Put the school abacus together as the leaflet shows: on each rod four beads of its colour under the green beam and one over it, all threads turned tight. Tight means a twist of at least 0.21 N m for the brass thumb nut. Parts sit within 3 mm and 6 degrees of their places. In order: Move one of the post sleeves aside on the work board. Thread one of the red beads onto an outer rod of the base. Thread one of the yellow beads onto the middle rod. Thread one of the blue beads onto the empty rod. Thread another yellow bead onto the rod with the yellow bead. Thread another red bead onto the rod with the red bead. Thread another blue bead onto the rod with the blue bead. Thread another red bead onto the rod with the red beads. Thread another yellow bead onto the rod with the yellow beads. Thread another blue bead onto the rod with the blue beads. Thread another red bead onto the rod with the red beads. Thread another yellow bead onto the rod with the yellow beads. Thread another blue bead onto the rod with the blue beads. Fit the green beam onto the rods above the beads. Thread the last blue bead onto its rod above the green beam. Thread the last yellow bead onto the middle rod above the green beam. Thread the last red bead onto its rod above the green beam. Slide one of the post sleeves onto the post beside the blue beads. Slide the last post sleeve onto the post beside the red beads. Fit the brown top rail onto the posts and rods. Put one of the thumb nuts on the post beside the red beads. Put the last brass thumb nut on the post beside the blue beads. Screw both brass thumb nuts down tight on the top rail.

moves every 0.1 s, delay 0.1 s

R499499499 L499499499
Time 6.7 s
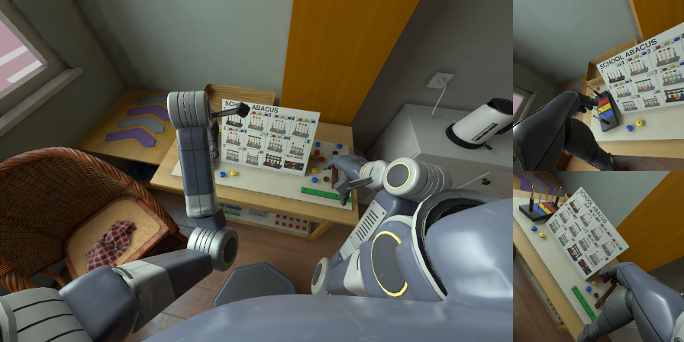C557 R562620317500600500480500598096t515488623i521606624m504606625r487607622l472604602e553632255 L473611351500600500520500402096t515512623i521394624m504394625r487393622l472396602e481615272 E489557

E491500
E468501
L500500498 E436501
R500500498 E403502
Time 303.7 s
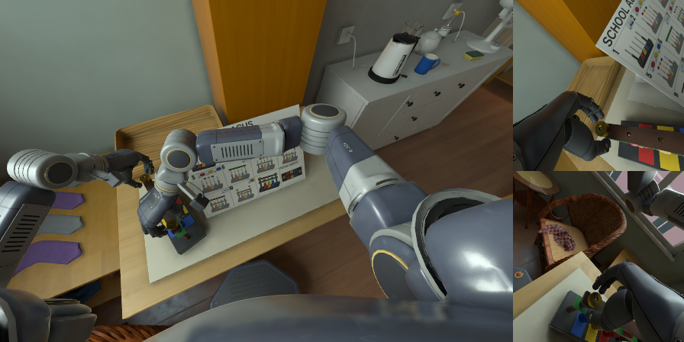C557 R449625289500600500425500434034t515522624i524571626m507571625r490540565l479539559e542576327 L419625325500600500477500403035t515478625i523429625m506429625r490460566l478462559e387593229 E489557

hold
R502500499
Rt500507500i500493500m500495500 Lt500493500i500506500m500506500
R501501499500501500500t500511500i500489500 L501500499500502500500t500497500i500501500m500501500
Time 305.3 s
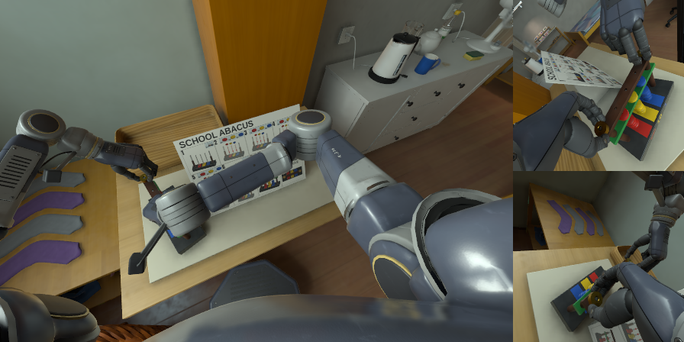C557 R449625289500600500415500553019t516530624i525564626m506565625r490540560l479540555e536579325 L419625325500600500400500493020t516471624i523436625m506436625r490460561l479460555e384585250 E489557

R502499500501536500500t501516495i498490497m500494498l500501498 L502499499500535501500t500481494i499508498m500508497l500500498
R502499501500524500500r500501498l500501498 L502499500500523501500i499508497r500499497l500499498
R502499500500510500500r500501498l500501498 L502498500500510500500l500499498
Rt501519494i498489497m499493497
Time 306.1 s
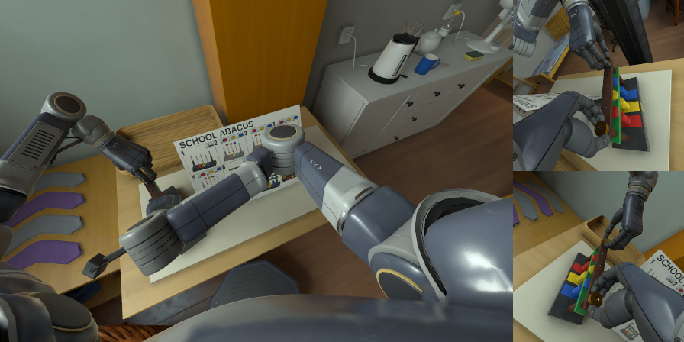C557 R449625289500600500447500585019t515529624i524563626m506564625r490542556l478542551e522583318 L419626325500600500408500538020t516471624i523437625m506436625r490459557l478459551e387580264 E489557

R503498500500493500500t501500500i501500500m500500501r501499500 L502497499500493501500t500500499i500500501m500501500r500501501l500501501
R503498500500485500500t500498500i501501500m500502500e513493509 L502497499501485500500t500502500i500498500m500499500
R502498500500475500500t499497500i500502500m500503500r500499500 L502498499501475500500t500502500i500497500m500497500r500501500
R502499499500464499500t499497500i500503500m500504500 L501499499500465501500t500502500i500496499m500496500e493510469
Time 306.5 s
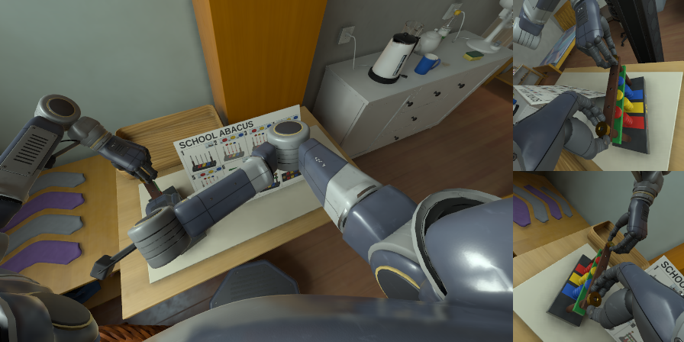C557 R449625289500600500435500576023t516527625i525565626m506565625r491542556l478542551e524581320 L419625325500600501403500522024t516474624i523435625m506435625r490459557l478459552e386581261 E489557

R502500499500454499500t499495500i499507500m500505500r500499502l500499502e540490517 L501500499500455501500t500503500m500496500
R501499499500451500500r500499504l501498503 L501500499500452500500t501502500
R501499498499454501500t500498500i499503500l501498506e532483512 L501499499500455499500
R502499498499457501500r500499506l500500504 L501499499500458500500t500501500i500499501m500499500r500502503l501500502
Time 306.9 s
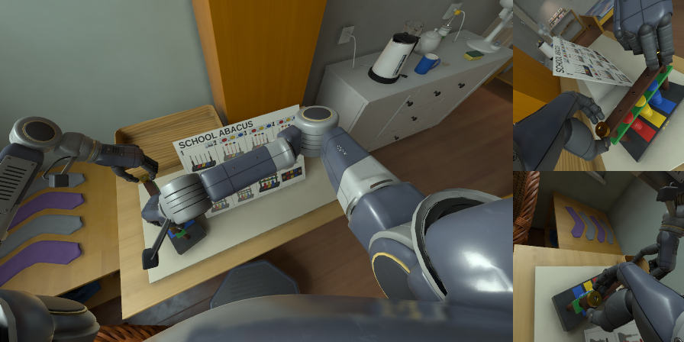C557 R449625289501600501402501520034t515522625i524572626m506571625r490541559l478540553e539577326 L419625325499600500409499458030t516477624i523432624m506431625r490459557l478459552e384586245 E489557

R501499500499459501500l500500502e513486505 L501499499500460500500t499501500i500498501m500498500r500501506l501502503e502506471
R500499500499461501500r500500504l500500502 L501499499500461500500i500498501l501501505
R501498500499463501500r500500502 L501499499500463500500e508516484
R501498499499465501500r500500502 L502499499501466500500r500500502l500500503
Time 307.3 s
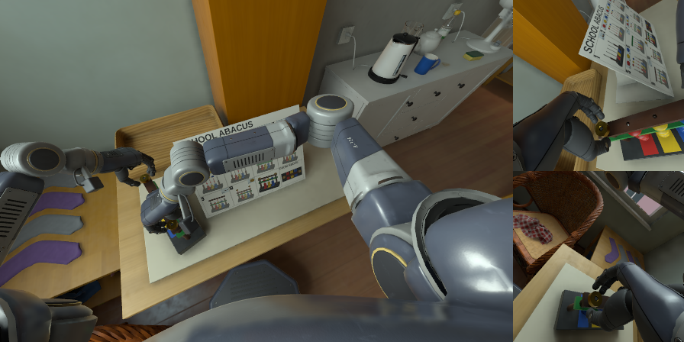C557 R449625289501600501405501467034t515522625i524571626m506571625r490540564l478540557e545572329 L419625325499600499443499418033t516477624i523430625m506429625r491460562l479461555e384590232 E489557

R501499499500472501500l500500501 L502499499501473500500i500499500r500500502
R501500499500485501500 L501499499500485500500r500500502l500500502
Rl501500501 Lr500500502
R501499499 Ll500500501
